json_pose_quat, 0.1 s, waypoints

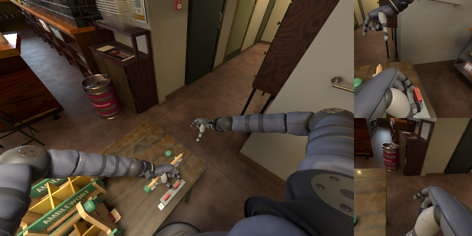R 537 -306 108, 9 44 -89, 99 -14 3, 65, tips 15 -10 124, 16 99 125, 6 43 74, -10 41 66, -21 39 59. L 328 -102 52, -60 -28 -74, -42 91 0, 14, tips 17 -27 124, 16 -68 125, 6 -45 63, -10 -43 56, -22 -42 51. Base. Camera 126 -30 722, 65 -26 -72, -37 -93 0
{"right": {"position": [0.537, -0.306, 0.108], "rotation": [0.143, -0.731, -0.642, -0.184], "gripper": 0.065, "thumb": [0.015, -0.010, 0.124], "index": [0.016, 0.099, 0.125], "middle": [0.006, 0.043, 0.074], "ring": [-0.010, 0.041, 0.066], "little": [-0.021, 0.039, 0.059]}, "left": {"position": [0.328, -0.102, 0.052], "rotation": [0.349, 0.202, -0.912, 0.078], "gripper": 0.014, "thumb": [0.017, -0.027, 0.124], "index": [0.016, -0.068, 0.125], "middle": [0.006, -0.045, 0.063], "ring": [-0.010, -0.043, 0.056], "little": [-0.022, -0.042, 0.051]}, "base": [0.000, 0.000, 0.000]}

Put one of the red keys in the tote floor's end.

{"right": {"position": [0.504, -0.263, 0.136], "rotation": [0.171, -0.671, -0.703, -0.164], "gripper": 0.041, "thumb": [0.015, 0.008, 0.124], "index": [0.016, 0.079, 0.125]}, "left": {"position": [0.335, -0.084, 0.107], "rotation": [0.350, 0.204, -0.911, 0.077], "gripper": 0.000, "thumb": [0.021, -0.061, 0.111], "index": [0.020, -0.035, 0.111], "ring": [-0.010, -0.043, 0.055]}, "base": [0.000, 0.000, -0.001]}
